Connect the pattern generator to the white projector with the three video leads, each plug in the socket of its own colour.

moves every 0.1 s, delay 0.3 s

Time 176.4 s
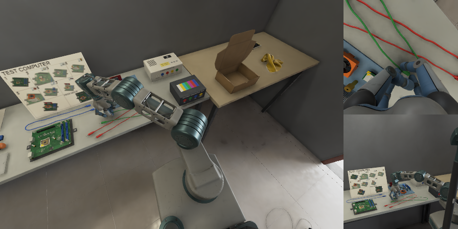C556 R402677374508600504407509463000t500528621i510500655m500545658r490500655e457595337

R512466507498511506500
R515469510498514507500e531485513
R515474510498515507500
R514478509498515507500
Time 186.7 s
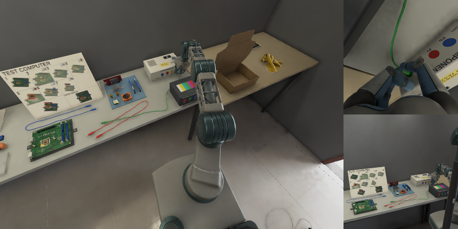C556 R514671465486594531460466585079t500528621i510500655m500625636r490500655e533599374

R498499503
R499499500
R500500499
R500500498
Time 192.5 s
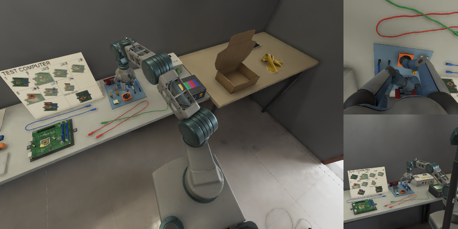C556 R422656400491600500401491510011t500528621i518500657m500558662r482500657e485581355

R485501459501491498500m500494498e487496478
R496500487500497499500m500494498e497500493
Re499500500
hold
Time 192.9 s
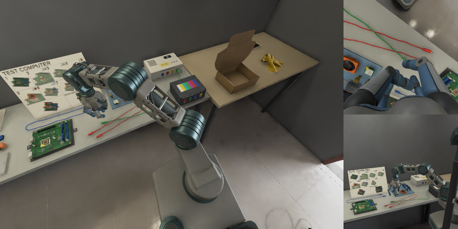C556 R399658358500600500403500475004t500528621i518500657m500550660r482500657e463575331

Rm500499499
R501503500
R501510500500500499500
R500520499501500497500
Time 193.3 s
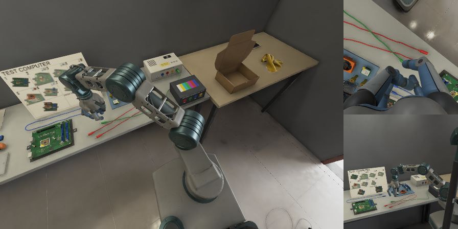C556 R398658357500600500403501474000t500528621i518500657m500546658r482500657e462574329

R500528499501500495500
R500529499501500495500
R501522500501501496500
R500512499501500498500
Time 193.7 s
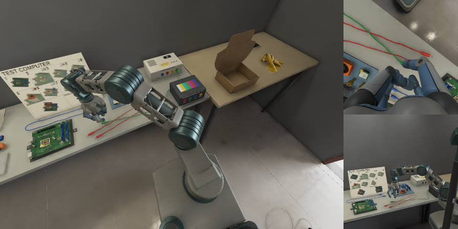C556 R398664356503600501403504474000t500528621i518500657m500545657r482500657e460576329

R500505500501500499500
R500501500
hold
hold
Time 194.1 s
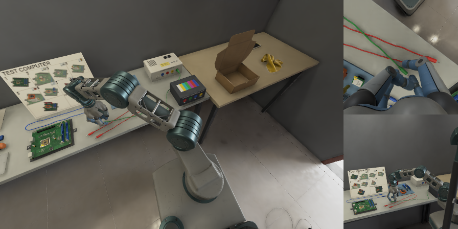C556 R398672356508600502404509475000t500528621i518500657m500545657r482500657e455582329

R498501502
R496503503
R496505504
R496505505
R495504505
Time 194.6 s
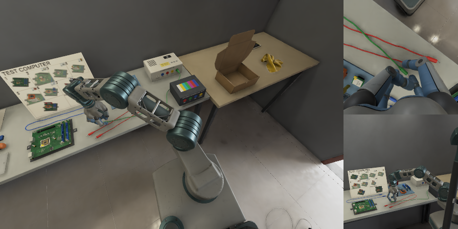C556 R398673357509600502404509475000t500528621i518500657m500545657r482500657e454582328

R496505504500500499500
R497507502
R499507501
R500506500
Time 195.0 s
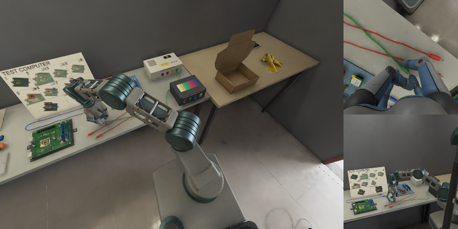C556 R396675358509600502404509475000t500528621i518500657m500545657r482500657e452585329

R500504499
R500503500
Rm500500501
Rm500500501
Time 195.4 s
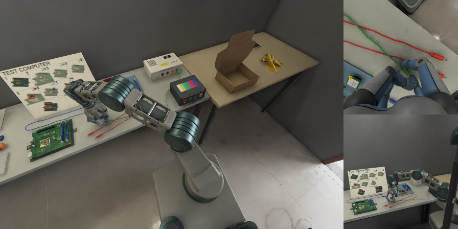C556 R395677359510600502404510475000t500528621i518500657m500545657r482500657e450587329

hold
Rm500500501
Ri490500498r510500498
Ri484500493m500501500r515500493
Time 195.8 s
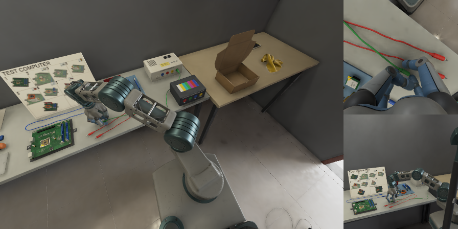C556 R395678359509600502404510475000t500528621i518500657m500545658r482500657e450588329

Ri484500492m500501499r516500492
Ri483500490r517500490
Ri484500490m500501499r516500490
Rr516500490
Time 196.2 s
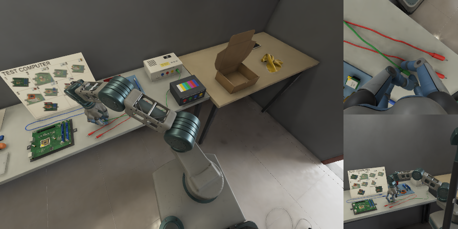C556 R395678359509600502404509475000t500528621i511500655m500545658r488500656e451588330

hold
Rm500501501
hold
Rm500500502
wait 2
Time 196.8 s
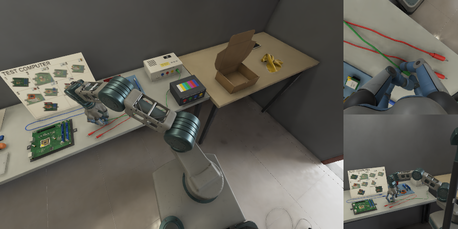C556 R395678359509600502404510475000t500528621i510500655m500546657r489500655e450588329

hold
R502491500m500500499
R504481500500502501500m500500498
R508471501500506504500
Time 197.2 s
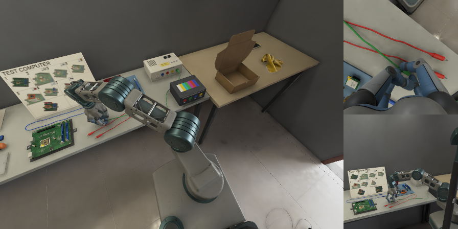C556 R395678359509600502404509475000t500528621i510500655m500545658r489500655e450588330

R514467502499511506500m500500499
R517468503498513507500m500500501
R518473502498513508500
R517478502499514508500
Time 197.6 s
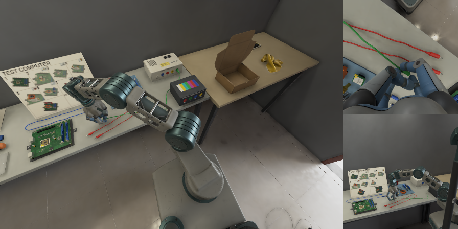C556 R397671359507600502403507479000t500528621i510500655m500545657r489500655e455582330

R518481502499514507500
R516484502500512507500
R514486501500510506500
R510489501500508504500
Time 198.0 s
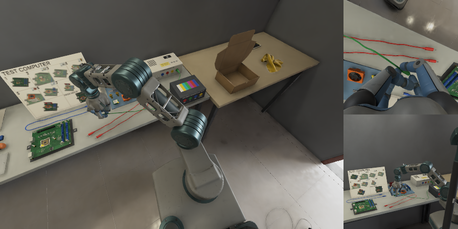C556 R404659360496600500400496498000t500528621i510500655m500545658r489500655e469570331

R507493501500505503500
R503497501
R502499501499501500500
hold
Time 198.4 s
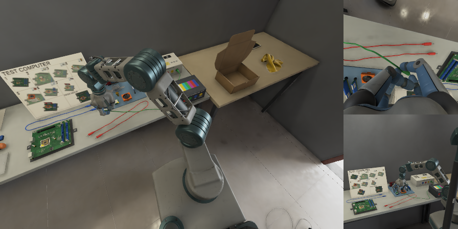C556 R409653361487599502402487514000t500528621i510500655m500545658r489500655e479563330

R500500500500500500500
hold
hold
Rm500513500
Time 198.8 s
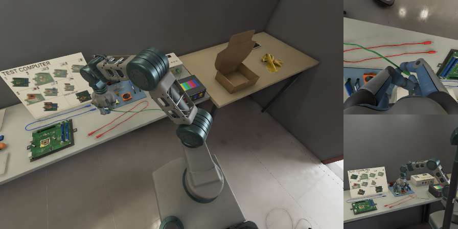C556 R411652361486599502402486516000t500528621i510500655m500545658r489500655e481563330

Rm500519501
Rm500519500
Rm500519499
Rm500519498
